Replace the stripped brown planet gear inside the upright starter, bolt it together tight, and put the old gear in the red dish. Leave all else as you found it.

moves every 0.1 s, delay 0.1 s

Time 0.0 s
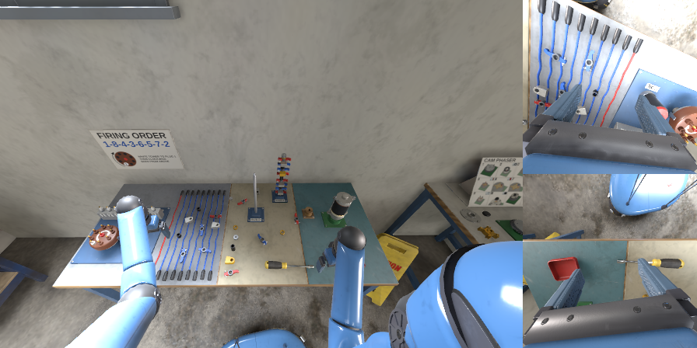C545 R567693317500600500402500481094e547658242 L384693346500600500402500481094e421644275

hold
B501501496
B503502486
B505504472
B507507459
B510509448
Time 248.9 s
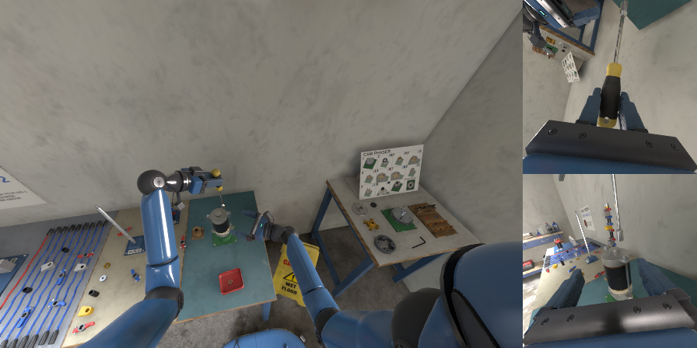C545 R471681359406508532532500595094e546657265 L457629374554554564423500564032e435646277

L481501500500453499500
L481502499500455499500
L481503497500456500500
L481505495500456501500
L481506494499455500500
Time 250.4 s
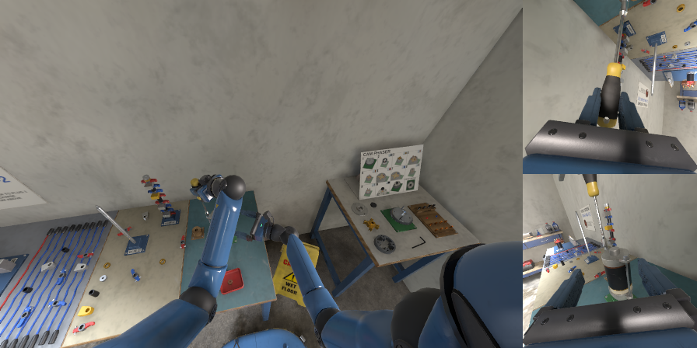C545 R471681359406508532532500595094e546657265 L437636368430554546445500416032e458646276

hold
L500500500
L500501500
L501502500
L501503500
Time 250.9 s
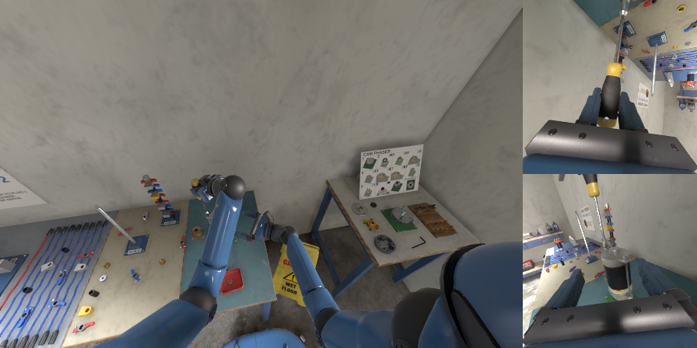C545 R471681359406508532532500595094e546657265 L437636368430554546445500416032e457646276

L500503500500503501500
L500503500500505501500
L499503500500505500500
L499503501500505500500
L499503501500504500500
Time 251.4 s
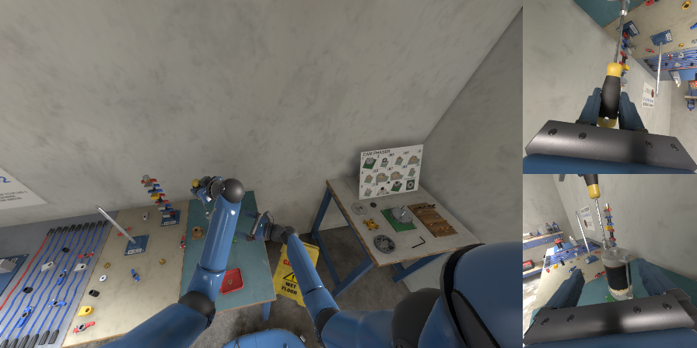C545 R471681359406508532532500595094e546657265 L437637368433553551440500420032e456647274

hold
hold
L499501501500497500500
L499498500500494500500
L500498500500494500500
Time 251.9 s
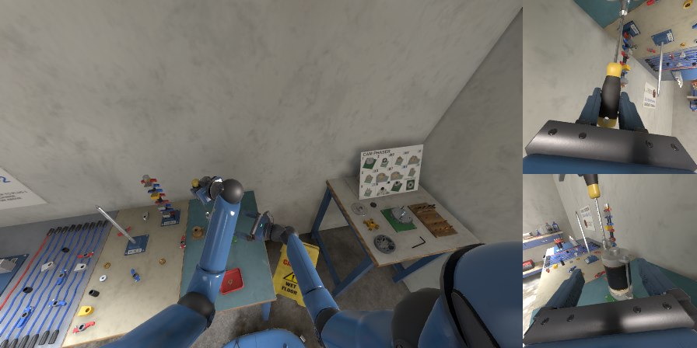C545 R471681359406508532532500595094e546657265 L437637368433553551439500421032e456647273

L501498500500495500500
L501500499
L501502498
L500502499500503500500
L500503500500505500500
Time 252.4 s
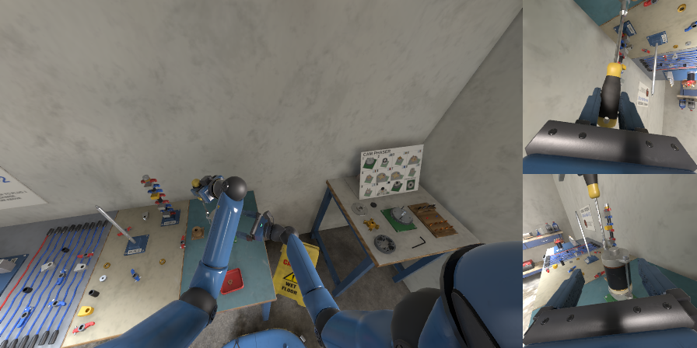C545 R471681359406508532532500595094e546657265 L437637368429553547445500417032e457646275

L500503500500505499500
L500503500499505500500
L500503501499504500500
hold
hold
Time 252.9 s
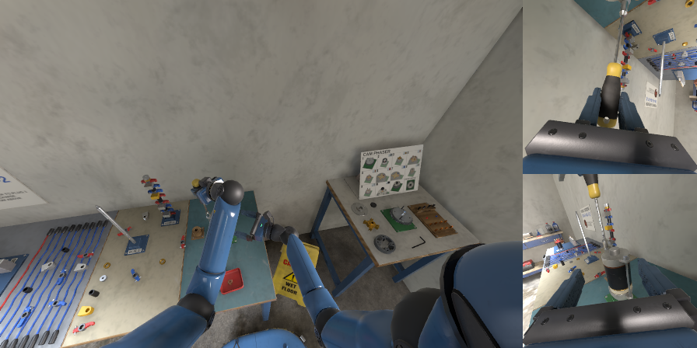C545 R471681359406508532532500595094e546657265 L438637368434553553438500422032e456648273

L499501500500497499500
L498498500500494499500
L498498501499494500500
L498498501499495500500
L498500500
